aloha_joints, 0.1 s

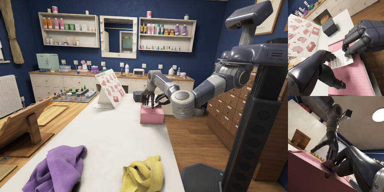R joints 39 30 -109 96 100 47 -75, 485 83 905, 80 39 -46, 41 20 89, 1, tips 16 38 124, 22 54 126, 4 54 125, -12 50 121, -27 52 109. L joints 46 70 -79 92 71 -72 -2, 518 149 898, -10 9 -99, -71 69 14, 90, tips 15 6 124, 21 -99 125, 4 -99 125, -12 -100 122, -28 -99 105. Torso joints 542. Base. Camera 192 953 1251, 40 -86 -32, -90 -43 5
[0.811, 1.224, -1.383, 1.607, 1.244, -1.251, -0.037, 0.93, 0.015, 0.006, 0.124, 0.021, -0.099, 0.125, 0.004, -0.099, 0.125, -0.012, -0.100, 0.122, -0.028, -0.099, 0.105, 0.675, 0.518, -1.907, 1.671, 1.750, 0.819, -1.305, 0.01, 0.016, 0.038, 0.124, 0.022, 0.054, 0.126, 0.004, 0.054, 0.125, -0.012, 0.050, 0.121, -0.027, 0.052, 0.109, 0.542, 0.000, 0.000, 0.000]

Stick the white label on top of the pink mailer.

[0.810, 1.218, -1.387, 1.603, 1.237, -1.247, -0.038, 0.94, 0.015, 0.006, 0.124, 0.021, -0.099, 0.125, 0.004, -0.099, 0.125, -0.012, -0.100, 0.122, -0.028, -0.100, 0.105, 0.698, 0.517, -1.936, 1.682, 1.744, 0.827, -1.304, 0.18, 0.015, 0.028, 0.124, 0.022, 0.063, 0.126, 0.004, 0.062, 0.125, -0.012, 0.059, 0.121, -0.027, 0.062, 0.109, 0.542, 0.000, 0.000, 0.000]
